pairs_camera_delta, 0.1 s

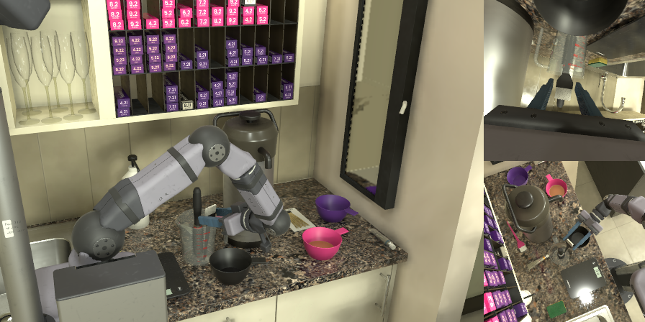R -92 164 1444, -66 3 75, -71 30 -64, 56. Camera 909, 2 -92 -40

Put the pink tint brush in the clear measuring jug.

position x=+0 y=+0 z=-1 rotation rx=+0.0 ry=+0.1 rz=-0.2
